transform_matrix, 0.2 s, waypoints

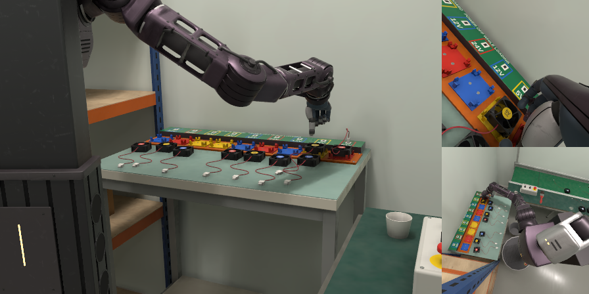R 327 -602 78, 2 1 -100, 98 -19 1, 29, tips 13 10 93, 13 66 92, 5 36 62, -8 34 55, -18 32 50. Base. Camera -962 -442 379, 97 7 -25, 6 -100 -3
matrix: 0.192 0.981 0.018 0.327 0.981 -0.192 0.014 -0.602 0.017 0.015 -1.000 0.078; gripper: 0.029; thumb: 0.013 0.010 0.093; index: 0.013 0.066 0.092; middle: 0.005 0.036 0.062; ring: -0.008 0.034 0.055; little: -0.018 0.032 0.050
base: 0.000 0.000 0.000

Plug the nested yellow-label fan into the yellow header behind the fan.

matrix: 0.026 0.999 0.023 0.308 0.999 -0.027 0.040 -0.588 0.040 0.022 -0.999 0.079; gripper: 0.017; thumb: 0.014 0.018 0.091; index: 0.014 0.059 0.092; middle: 0.005 0.036 0.063
